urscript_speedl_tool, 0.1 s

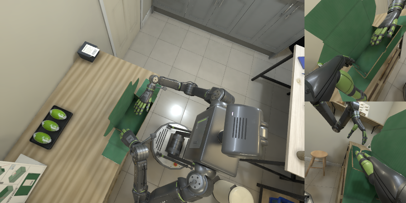R 46 1006 280, 2 84 -54, -59 -43 -68, 29, tips 55 104 74, 27 143 97, 4 153 102, -18 144 98, -40 123 85. L -46 903 65, 3 100 -2, 67 -4 -74, 96, tips 15 12 123, 21 -106 124, 4 -106 125, -13 -107 121, -28 -104 102. Base. Camera 1885, 8 94 32, 100 -9 0

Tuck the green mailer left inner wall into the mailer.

speedl(in_tool([0.000, 0.000, 0.000, 0.00, 0.00, 0.00]), a=5) # right
rq_move(175) # right
set_thumb([0.000, 0.000, 0.000]) # right
set_index([0.000, 0.000, 0.000]) # right
set_middle([0.000, 0.000, 0.000]) # right
set_ring([0.000, 0.000, 0.000]) # right
set_little([0.000, 0.000, 0.000]) # right
speedl(in_tool([-0.203, -0.098, 0.087, -0.34, 0.10, -0.52]), a=5) # left
rq_move(0) # left
set_thumb([0.000, 0.000, 0.000]) # left
set_index([0.000, 0.000, 0.000]) # left
set_middle([0.000, 0.000, 0.000]) # left
set_ring([0.000, 0.000, 0.000]) # left
set_little([0.000, 0.000, 0.000]) # left
set_base([0.000, 0.000, 0.00])
